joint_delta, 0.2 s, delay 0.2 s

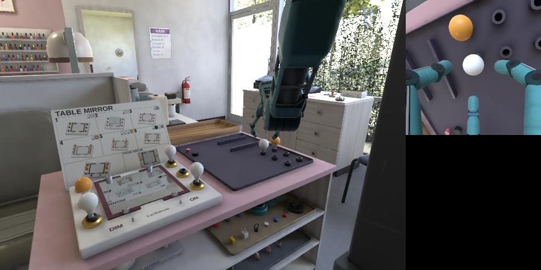R joints 38 30 75 -9 -51 -167, 537 -376 118, 20 -16 -97, -64 73 -25, 72, tips 0 -45 152, 39 22 152, -39 22 153. Torso joints 790. Base. Camera -177 359 427, 82 -48 -30, -51 -86 -2

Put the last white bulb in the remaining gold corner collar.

R499502476497521505492t500505500i496498500m504497500 B500500500
